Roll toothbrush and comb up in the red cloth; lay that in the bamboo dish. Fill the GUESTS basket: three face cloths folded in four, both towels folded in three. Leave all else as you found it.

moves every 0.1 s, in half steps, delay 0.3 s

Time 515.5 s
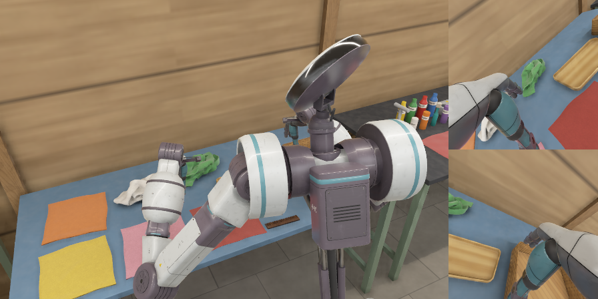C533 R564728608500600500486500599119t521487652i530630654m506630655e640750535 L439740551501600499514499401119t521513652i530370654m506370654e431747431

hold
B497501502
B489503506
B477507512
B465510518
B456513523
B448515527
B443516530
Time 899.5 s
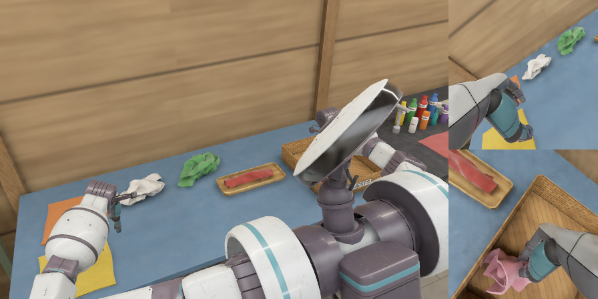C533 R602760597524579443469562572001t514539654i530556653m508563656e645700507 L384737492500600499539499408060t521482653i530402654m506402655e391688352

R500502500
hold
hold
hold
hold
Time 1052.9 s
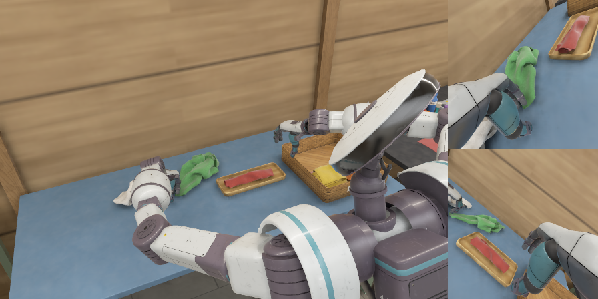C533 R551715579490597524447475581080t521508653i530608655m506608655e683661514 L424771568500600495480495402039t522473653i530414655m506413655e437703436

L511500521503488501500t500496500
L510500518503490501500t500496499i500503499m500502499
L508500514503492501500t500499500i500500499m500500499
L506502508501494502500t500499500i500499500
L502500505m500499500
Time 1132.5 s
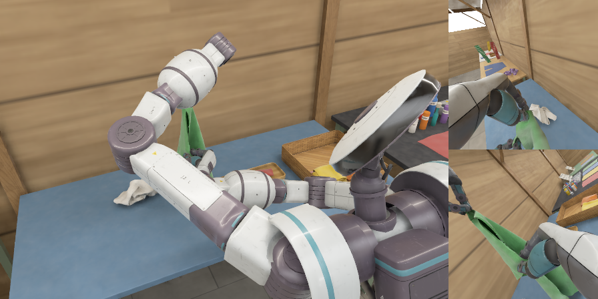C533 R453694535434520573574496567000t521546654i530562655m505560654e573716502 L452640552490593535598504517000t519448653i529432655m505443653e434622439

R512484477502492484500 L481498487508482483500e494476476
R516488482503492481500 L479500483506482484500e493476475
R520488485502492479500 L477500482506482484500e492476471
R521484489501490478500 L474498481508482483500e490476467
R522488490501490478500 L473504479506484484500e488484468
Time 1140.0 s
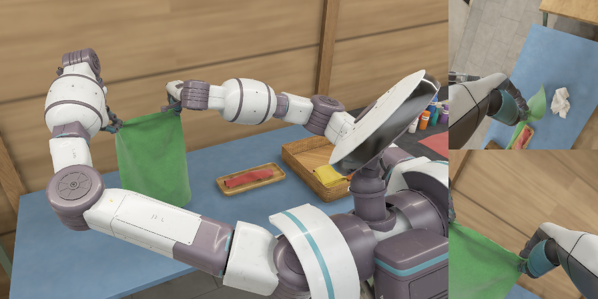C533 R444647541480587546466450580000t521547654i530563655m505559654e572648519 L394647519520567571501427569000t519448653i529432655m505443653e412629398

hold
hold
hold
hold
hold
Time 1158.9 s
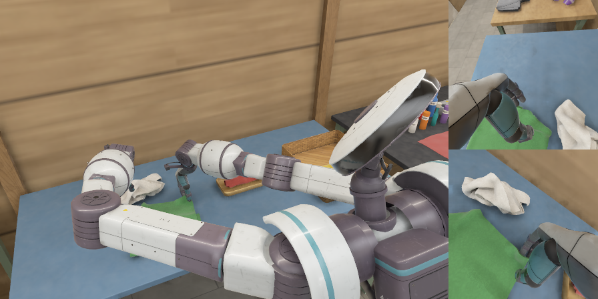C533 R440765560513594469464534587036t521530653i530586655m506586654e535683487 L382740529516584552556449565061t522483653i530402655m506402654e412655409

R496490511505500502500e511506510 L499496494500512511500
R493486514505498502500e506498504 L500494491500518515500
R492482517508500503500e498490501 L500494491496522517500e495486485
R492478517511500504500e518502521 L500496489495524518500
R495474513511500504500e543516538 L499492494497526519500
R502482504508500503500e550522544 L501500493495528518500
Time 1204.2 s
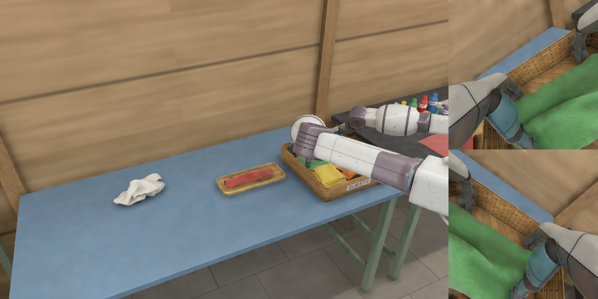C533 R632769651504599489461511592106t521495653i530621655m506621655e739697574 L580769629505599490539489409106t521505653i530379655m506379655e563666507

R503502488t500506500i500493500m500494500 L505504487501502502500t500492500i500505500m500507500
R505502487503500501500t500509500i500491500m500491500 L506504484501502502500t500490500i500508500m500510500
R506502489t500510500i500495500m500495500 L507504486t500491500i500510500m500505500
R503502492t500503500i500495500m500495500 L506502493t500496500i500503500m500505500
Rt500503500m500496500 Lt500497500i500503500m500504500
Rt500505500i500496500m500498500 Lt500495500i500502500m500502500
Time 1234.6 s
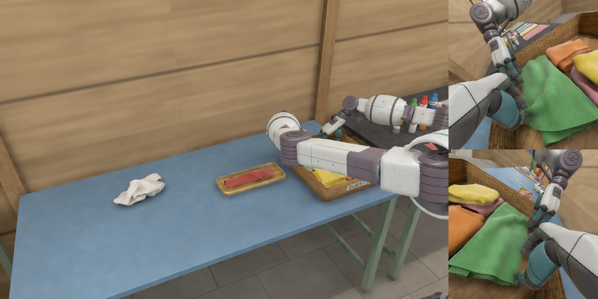C533 R622769658499600500403499476045t522525653i530590655m506591654e729700594 L584768644502600501413502451000t520452653i528431654m506437654e553685526

R500510500
hold
Rt500501500
hold
hold
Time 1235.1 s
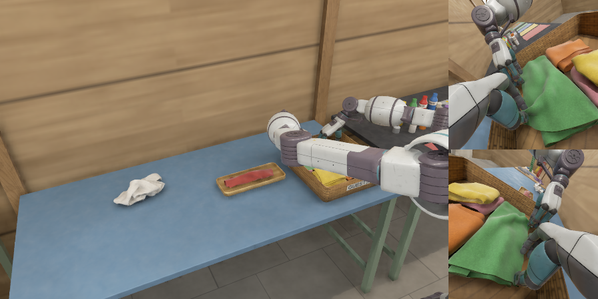C533 R622770658499600500403499476045t522525653i530590654m506591654e729701594 L584768643502600501413502451000t520452653i528431654m506437654e553684526

Ri500502501
hold
hold
Rt499501500
hold
hold
Ri500503500
hold
hold
hold
hold
Rt501500500
hold
hold
hold
Rt500499500
hold
Ri501503501
hold
hold
Ri500503501
hold
hold
R500510500
Ri500503500
Rt501499500
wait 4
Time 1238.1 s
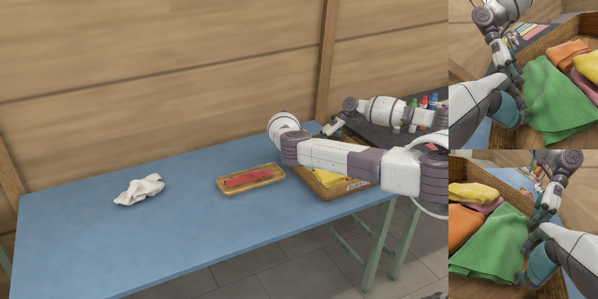C533 R622770658499600500403499476045t522525653i530591654m506591654e729701594 L584768643502600501413502451000t520452653i528431654m506437654e553685526

Ri499503500
hold
hold
Ri500503501
Rt500500499
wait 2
Rt500501500i500499500m500498500
R497510499t500503501i500495500m500495500
R495510498
R494510496t500503501i500495500m500495500
R494510496t500504500i500495500m500495500
R494510496t500505500i500496500m500495500
R496510495t500505500i500496500m500495500
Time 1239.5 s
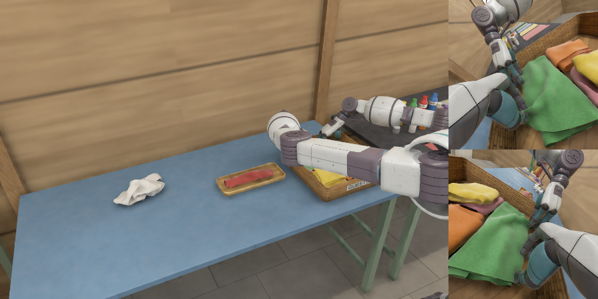C533 R621770658498600500403498476039t522527653i530587654m506586654e728701594 L584768643502600501413502451000t520452653i528431654m506437654e553684526

R496512495t500505500i500496500m500495500
R496510495t500505500m500495500
R494510496t500506500i501497501m500495500
R494512496t500506500i501497501m500495500
Rt500506500i501497501m500495500
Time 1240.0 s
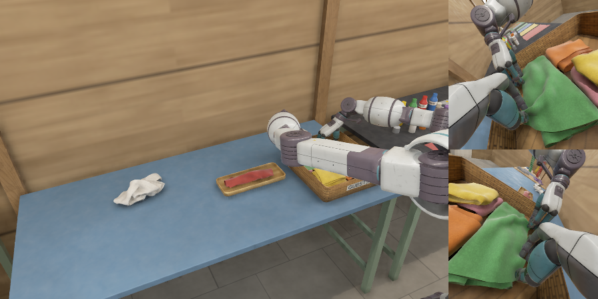C533 R620770657499600500403499476027t522532654i529580654m506578654e727701594 L584768643502600501413502451000t520452653i528431654m506437654e553684526

Rt500506499i500496500m500495500
R501512497t500506499i500496500m500495500
Rt500506500i500495500m500495500
R502510499i500501500m500495500
Rt500506500m500495500
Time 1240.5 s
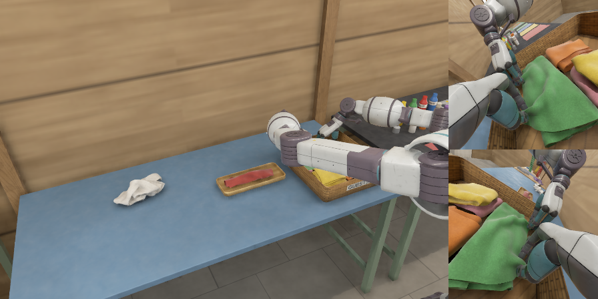C533 R619770656499600500403499476013t522539653i530574655m506571655e726701594 L584768643502600501413502451000t520452653i528431654m506437654e553684526

R502512499t500501500m500495500
Rt500504499i500499500
Rt502518494i500490497m500496497
Rt503530489i500482494m501493495
Rt505536485i499477491m501491494
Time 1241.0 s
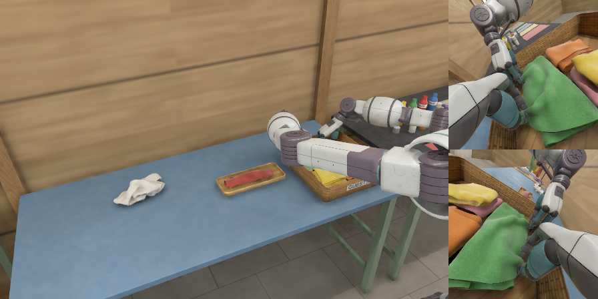C533 R619770656499600500403499476007t521542654i530575655m506564655e727701594 L584768643502600501413502451000t520452653i528431654m506437654e553685526

Ri499480492
hold
hold
hold
hold
hold
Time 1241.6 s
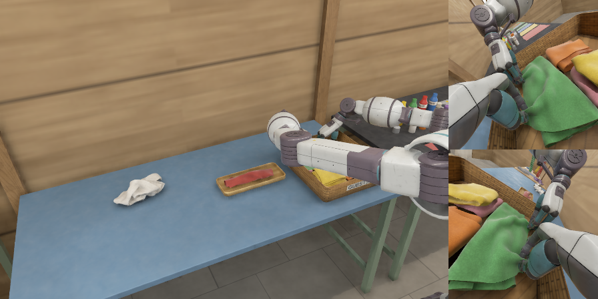C533 R619770656499600500403499476000t521552651i530572654m506562653e726701594 L584768643502600501413502451000t520452653i528431654m506437654e553684526

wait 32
R499504503502500499500 L501502502
R498496505504500500500 L499502503503500501500
R497488512508500503500 L499500507508500503500
R494482516511500504500 L498496510511500504500
R493484518515500504500i499479491m500494497 L495492513516500506500
R493486518516500506500 L492488517517500508500
R496480511513500505500 L496480511513500505500e484484489
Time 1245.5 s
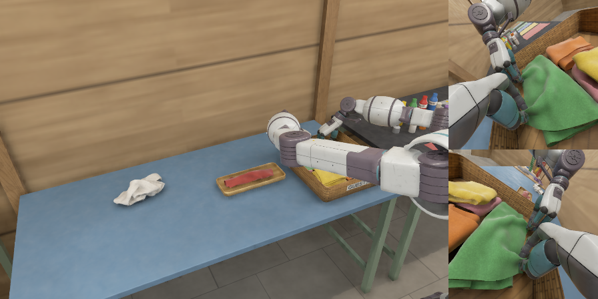C533 R618768658497600504403498476000t521553651i530572654m507559651e727701594 L583768645500600505413502451000t521452653i528431654m506437654e552685525

R500472500509500505500 L500472500
R503470492 L501468493504500500500
R504472489503500501500 L505470491
R502470490 L504470489503500501500
R502470490 L504470489
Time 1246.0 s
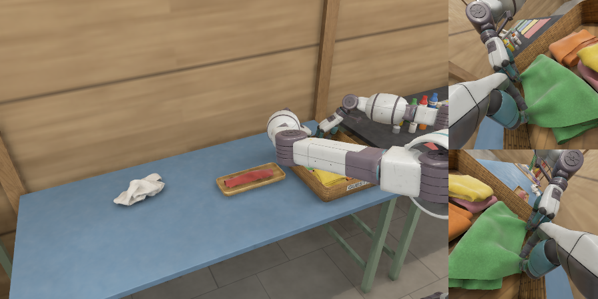C533 R617762661493599515403497476000t520553651i528572654m506558651e732699594 L582762647495599515412503452000t521452653i528431654m506437654e548681522

R506472489501500502500e520484506 L506470489
R507472486 L505472487502500499500
R509472485 L506474484e482476484
R507474482503498501500 L508474483e483476486
R507474482 L507472482503500501500
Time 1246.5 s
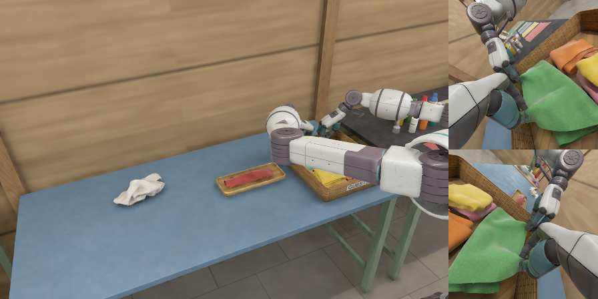C533 R618754658492598516403497476000t520553651i528572654m506558651e737696595 L583754645495598517412504452000t521452653i528431654m506437654e543677518

R508478479 L508478479
R509476481 L508476479
R508480479501500502500 L508480479500500500500
R508484479 L510484478
R509484481 L509484481500500500500
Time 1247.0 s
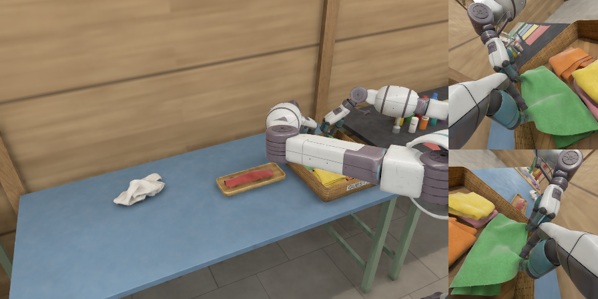C533 R620747653492598518403496475000t520553651i528572654m506558651e744694596 L585747640494598519412504452000t521452653i528431654m506437654e538671513

R506488484500500500500 L506488484
R504492489 L506492489
L502496495500500500500
hold
hold
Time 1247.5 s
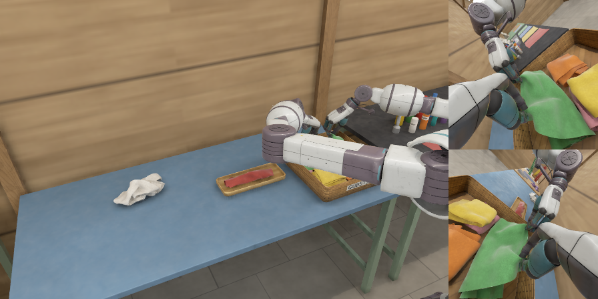C533 R622742648491598519403496475000t520553651i528572654m506558651e750693595 L588743634494598520412504452000t521452653i528431654m506437654e534668509

hold
hold
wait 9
R502500499502500499500
hold
hold
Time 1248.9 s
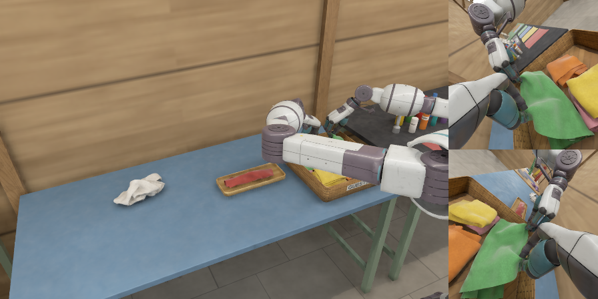C533 R622742648491598519403496475000t520553651i528572654m506558651e750693595 L588742634494598520412504452000t521452653i528431654m506437654e534668508

hold
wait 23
R500488496 L501490497
R501476493 L501478493503500501500e494482492
R505466491 L504468489e491474489
R506460489501500502500 L505462487e490476487
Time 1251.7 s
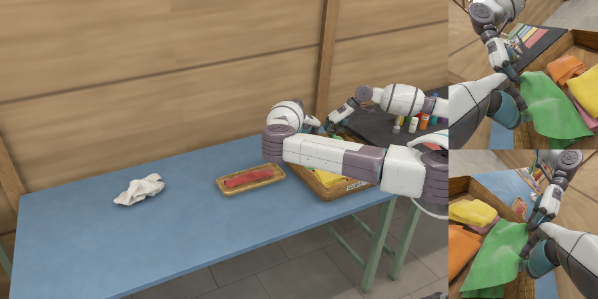C533 R622742648491598519403496475000t520553651i528572654m506558651e751693595 L588742634494598520412504452000t521452653i528431654m506437654e534668508

R505460487503500501500 L505462487502500499500e490480487
R505452491 L504454489503500501500
R504452489 L504456489
R502454490500500500500 L505456491503500501500
R501452493503500501500e509474505 L504454494
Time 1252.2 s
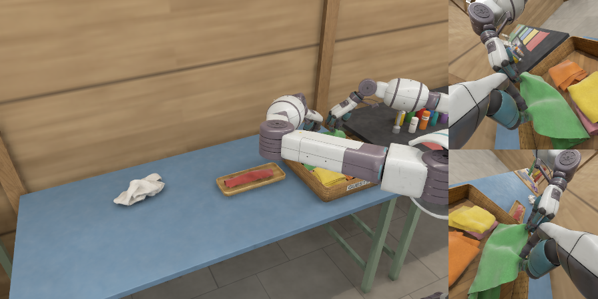C533 R623731645490597521403496475000t520553651i528572654m506558651e754689596 L589732631493597522412505452000t521452653i528431654m506437654e532662505

R503452497e509472505 L502452495
R503450497501500502500 L500452496502500499500
R501454497501500502500 L500454496503500501500e494474492
R501452497 L501452497e498470495
R501450497502500499500 L501452497e498476495
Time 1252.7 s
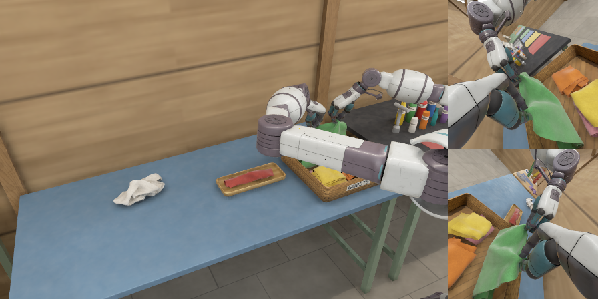C533 R624718643490597523403495475000t520553651i528572654m506558651e756682597 L590720629492597524412505452000t521452653i528431654m506437654e530656502

R499448498503500501500 L502450499503500501500e498478495
R500454496503500501500 L501454497e498480495
R500450500 L500448500503500501500e499474494
R500450500503500501500 L501452497
R501454497 L501452497503500501500
